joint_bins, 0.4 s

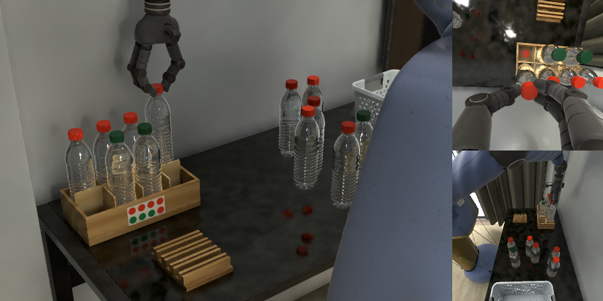R joints 122 17 -119 86 -69 32 76, 856 -32 1052, 2 7 -100, 14 99 7, 20, tips 0 -21 176, 15 20 177, -15 22 178. Torso joints 598. Camera -353 852 1643, 65 -60 -46, -68 -73 -2

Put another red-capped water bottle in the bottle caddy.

119 130 125 133 138 118 134 8 128 128 128 128 128 128 128 128 128 128
